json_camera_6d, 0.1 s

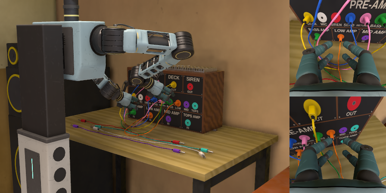R 117 4 1845, 68 46 57, 57 15 -80, 24, tips 19 -20 131, 19 20 131, -19 20 131, -19 -21 131. L -58 44 1955, 51 34 79, 80 14 -58, 24, tips 19 20 132, 19 -20 131, -19 -20 131, -19 20 131. Base. Camera 511, 0 -98 -18
{"right": {"position": [0.117, 0.004, 1.845], "rotation": [0.456, -0.875, 0.161, 0.574, 0.151, -0.805], "gripper": 0.024, "thumb": [0.019, -0.020, 0.131], "index": [0.019, 0.020, 0.131], "middle": [-0.019, 0.020, 0.131], "ring": [-0.019, -0.021, 0.131]}, "left": {"position": [-0.058, 0.044, 1.955], "rotation": [0.304, -0.931, 0.201, 0.803, 0.137, -0.580], "gripper": 0.024, "thumb": [0.019, 0.020, 0.132], "index": [0.019, -0.020, 0.131], "middle": [-0.019, -0.020, 0.131], "ring": [-0.019, 0.020, 0.131]}, "base": [0.000, 0.000, 0.000]}

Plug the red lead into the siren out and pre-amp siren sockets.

{"right": {"position": [0.103, 0.002, 1.819], "rotation": [0.573, -0.813, 0.107, 0.399, 0.163, -0.902], "gripper": 0.024, "thumb": [0.019, -0.020, 0.131], "index": [0.019, 0.020, 0.131], "middle": [-0.019, 0.020, 0.131], "ring": [-0.019, -0.021, 0.131]}, "left": {"position": [-0.098, 0.020, 1.914], "rotation": [0.295, -0.927, 0.232, 0.855, 0.148, -0.497], "gripper": 0.024, "thumb": [0.019, 0.020, 0.131], "index": [0.019, -0.020, 0.131], "middle": [-0.019, -0.020, 0.131], "ring": [-0.019, 0.020, 0.131]}, "base": [0.000, 0.000, 0.000]}
